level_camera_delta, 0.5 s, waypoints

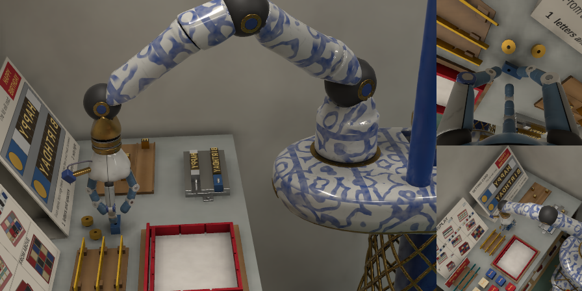R -234 800 1265, 0 100 0, -9 0 100, 32, tips 0 -24 146, 21 12 146, -21 12 146. Base. Camera 851, -1 46 89, 100 2 0

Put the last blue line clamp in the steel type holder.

R500526499500501500499t500501500i499500500m500500500
